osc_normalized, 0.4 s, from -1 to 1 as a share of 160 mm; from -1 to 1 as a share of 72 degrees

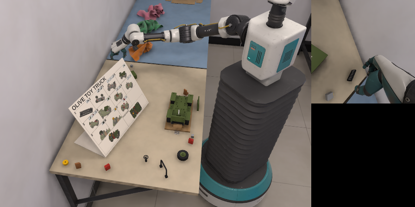R 441 -739 850, -8 -30 -95, 97 -25 0, 40, tips 15 9 124, 15 84 125, 6 44 75, -10 40 67, -22 39 59. Base. Camera 1052 630 1877, -39 -60 -70, -83 55 -1

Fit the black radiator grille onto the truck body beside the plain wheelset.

[0.026, 0.003, -0.202, 0.000, 0.001, 0.014, 0.17, 0.000, 0.000, 0.000, 0.000, 0.000, 0.000, 0.000, 0.000, 0.000, 0.000, 0.000, 0.000, 0.000, 0.000, 0.000, 0.000, 0.000, 0.000]
